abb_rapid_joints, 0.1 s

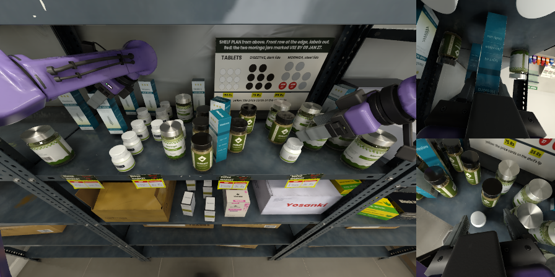R joints 139 81 86 120 -39 -102 37, 438 -278 1336, 58 31 -75, 60 -79 13, 79. L joints 145 17 36 69 -28 -142 -18, 561 354 1358, -1 82 -58, -100 -1 0, 41. Torso joints 826. Base. Head 0 40. Camera 136 -1 1551, 77 0 -64, 0 -100 0
T_ROB_R: MoveAbsJ [139.2,81.4,86.3,120.2,-39.1,-101.5,36.7], vmax, fine, tool0;
T_ROB_R: g_MoveTo 79.2;
T_ROB_L: MoveAbsJ [144.9,16.7,36.4,68.6,-27.9,-142.5,-18.0], vmax, fine, tool0;
T_ROB_L: g_MoveTo 40.6;
Set_torso [825.6];
Set_base [0.0,0.0,0.0];
Set_head [0.0,40.0];

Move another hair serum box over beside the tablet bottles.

T_ROB_R: MoveAbsJ [134.9,73.3,86.9,116.8,-48.3,-91.3,34.3], vmax, fine, tool0;
T_ROB_L: MoveAbsJ [144.2,16.6,36.5,70.0,-28.8,-141.0,-17.3], vmax, fine, tool0;
T_ROB_L: g_MoveTo 36.8;
Set_base [0.1,0.0,0.0];
